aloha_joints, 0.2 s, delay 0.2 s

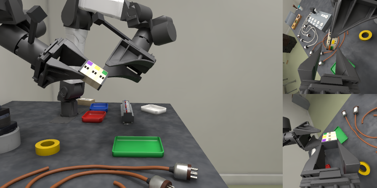R joints 86 -5 113 49 145 -75, 246 -21 218, 83 16 -53, -21 -79 -57, 39. L joints 26 9 95 61 36 58, 287 13 218, -21 -79 -57, -51 59 -63, 44. Camera 426 -495 264, -10 97 -20, 99 11 3
[0.450, 0.161, 1.658, 1.063, 0.631, 1.018, 0.59, 1.493, -0.086, 1.971, 0.852, 2.524, -1.313, 0.52]

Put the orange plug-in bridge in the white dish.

[0.433, 0.167, 1.629, 1.117, 0.631, 0.987, 0.59, 1.493, -0.086, 1.971, 0.852, 2.524, -1.313, 0.46]
